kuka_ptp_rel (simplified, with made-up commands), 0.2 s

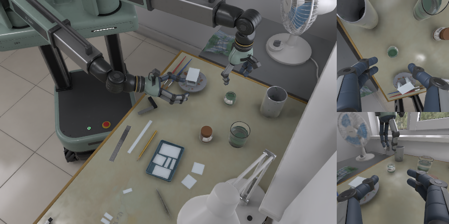R joints -36 78 157 81 -45 -2, 538 395 123, 12 96 -26, 99 -13 0, 62, tips 0 -40 145, 12 39 147, -12 39 147. L joints 40 98 239 0 -98 71, 551 589 151, 0 0 -100, 36 -93 0, 66, tips 0 42 145, 12 -41 147, -12 -41 147. Torso joints 547. Camera 1259 185 1018, -57 12 -81, 22 97 -1

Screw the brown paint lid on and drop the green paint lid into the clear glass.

R: GRIP(62.8)
L: PTP_REL {A1 -0.06, A2 0.46, A3 0.5, A4 0.00, A5 -0.47, A6 0.06}
L: GRIP(66.5)
